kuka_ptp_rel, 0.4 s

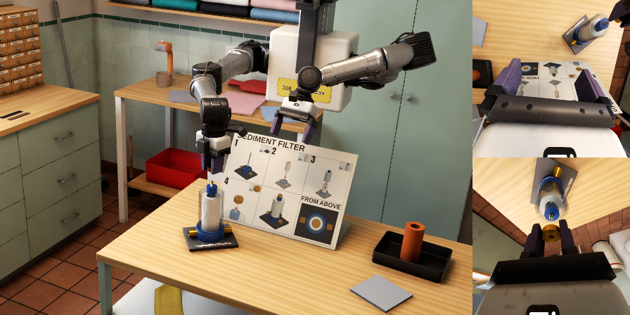R joints 88 7 -88 41 -93 90 -123, 703 -91 245, 0 0 -100, 39 92 0, 29. L joints 119 30 -119 105 -97 57 67, 582 102 341, 49 -11 -87, -21 -98 0, 94. Torso joints 532. Base. Camera 2103 528 911, -86 -34 -38, -38 92 5

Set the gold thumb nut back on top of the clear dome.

R: PTP_REL {A1 -1.44, A2 -0.18, A3 -0.40, A4 -0.43, A5 -0.50, A6 -1.48, A7 -1.47}
R: GRIP(16.6)
